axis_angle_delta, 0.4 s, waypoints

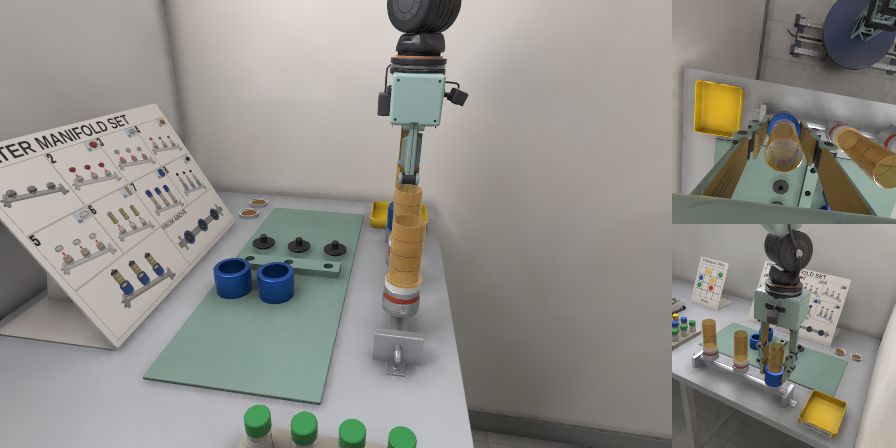R 550 -429 106, 0 0 -100, -2 100 0, 57. Camera 582 267 389, 13 -90 -43, -99 -15 2

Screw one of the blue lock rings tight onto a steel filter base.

position: -0.1 0.0 0.1; rotation: 0.06 0.09 -0.99 1.0; gripper: 7.0
